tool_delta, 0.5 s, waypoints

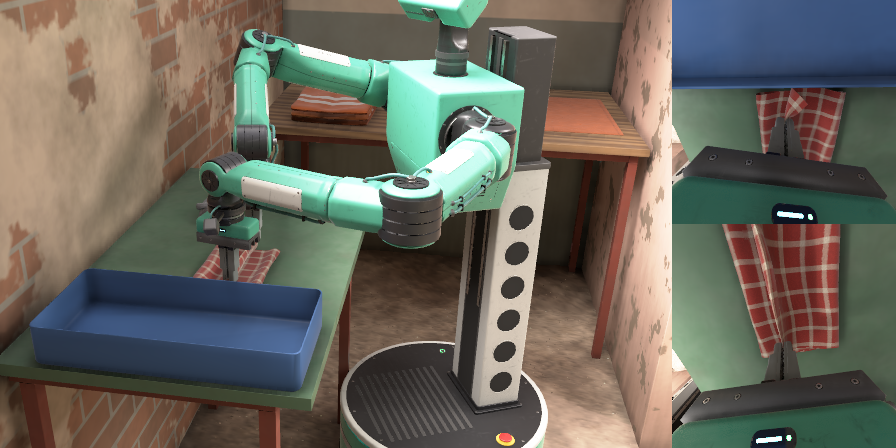R -167 673 1453, -1 100 -1, -99 -1 17, 2. L -195 677 1270, 1 100 0, -94 1 34, 2. Base. Camera 731, 1 41 91, 100 -2 0

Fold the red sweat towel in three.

R500485516500500500498 L497481515500500500498 B500500500
